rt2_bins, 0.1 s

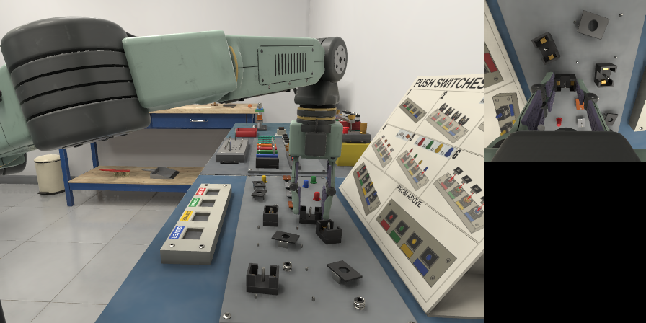R 764 -67 33, 0 0 -100, -92 39 0, 37. Base. Camera 541 -551 246, 19 95 -25, 98 -20 0

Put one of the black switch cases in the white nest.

0 126 130 134 128 128 134 205 128 128 128
